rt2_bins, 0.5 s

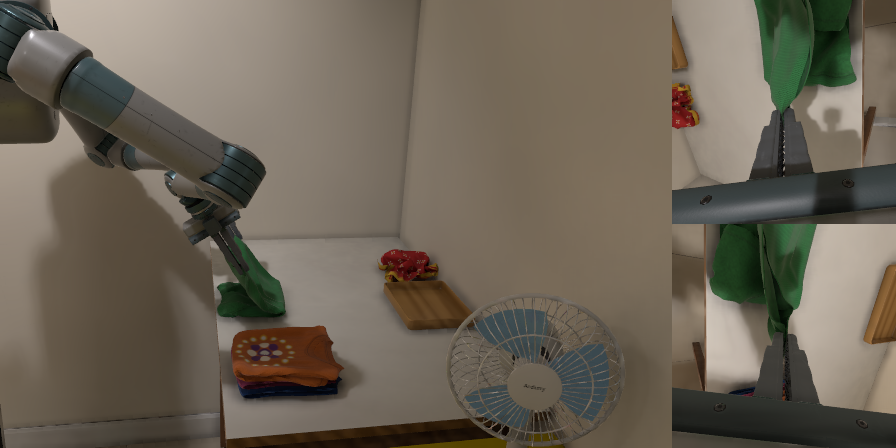R 519 -68 931, 51 -8 -86, 84 -14 52, 4. L 555 154 931, 51 -8 -86, -84 14 -52, 3. Base. Camera 171 -1498 1539, 36 88 -32, 93 -36 5

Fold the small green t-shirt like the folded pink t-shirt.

0 172 119 150 130 141 128 243 172 123 150 128 140 128 255 128 128 128
